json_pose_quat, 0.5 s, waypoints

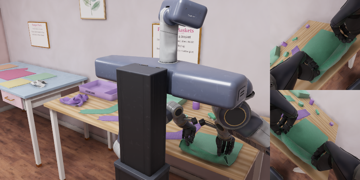R 373 -85 66, -9 3 -100, 98 19 -8, 0, tips 14 40 124, 20 52 125, 4 55 125, -13 49 122, -27 50 109. L 367 76 66, -7 -4 -100, -99 15 7, 0, tips 17 -36 125, 21 -53 126, 5 -50 126, -12 -47 122, -28 -49 109. Base. Camera -668 -458 751, 71 62 -32, 65 -76 -2
{"right": {"position": [0.373, -0.085, 0.066], "rotation": [0.045, -0.634, -0.771, 0.015], "gripper": 0.000, "thumb": [0.014, 0.040, 0.124], "index": [0.020, 0.052, 0.125], "middle": [0.004, 0.055, 0.125], "ring": [-0.013, 0.049, 0.122], "little": [-0.027, 0.050, 0.109]}, "left": {"position": [0.367, 0.076, 0.066], "rotation": [0.039, 0.652, -0.757, -0.010], "gripper": 0.000, "thumb": [0.017, -0.036, 0.125], "index": [0.021, -0.053, 0.126], "middle": [0.005, -0.050, 0.126], "ring": [-0.012, -0.047, 0.122], "little": [-0.028, -0.049, 0.109]}, "base": [0.000, 0.000, 0.000]}

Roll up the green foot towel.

{"right": {"position": [0.375, -0.085, 0.067], "rotation": [0.048, -0.634, -0.771, 0.019], "thumb": [0.018, 0.062, 0.114], "index": [0.020, 0.040, 0.120], "middle": [0.004, 0.049, 0.122], "ring": [-0.013, 0.049, 0.121], "little": [-0.027, 0.051, 0.109]}, "left": {"position": [0.368, 0.076, 0.068], "rotation": [0.049, 0.652, -0.757, -0.016], "thumb": [0.018, -0.063, 0.115], "index": [0.020, -0.038, 0.120], "middle": [0.004, -0.042, 0.122], "little": [-0.027, -0.049, 0.109]}}
